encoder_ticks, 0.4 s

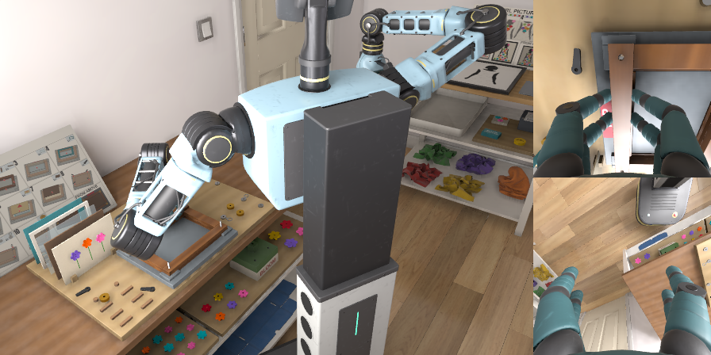R joints 20 115 -13 126 -66 83 118, 341 -369 324, 0 0 -100, 0 100 0, 112, tips 19 -66 131, 19 66 131, -19 66 131, -19 -66 131. L joints 0 43 -13 114 41 -99 53, 384 302 59, 1 1 -100, -89 -45 -2, 19, tips 19 17 130, 19 -18 130, -19 -18 131, -19 17 130. Torso joints 729. Base. Camera -734 470 904, 76 -34 -55, -43 -90 -4
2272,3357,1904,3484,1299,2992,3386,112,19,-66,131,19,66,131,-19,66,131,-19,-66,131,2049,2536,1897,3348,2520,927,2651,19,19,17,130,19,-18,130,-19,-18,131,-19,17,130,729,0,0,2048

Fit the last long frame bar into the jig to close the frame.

2268,3356,1906,3483,1298,2992,3386,112,19,-66,131,19,66,131,-19,66,131,-19,-66,131,2050,2532,1891,3338,2515,935,2648,4,19,-10,117,19,24,100,-19,25,101,-19,-23,102,729,0,0,2048
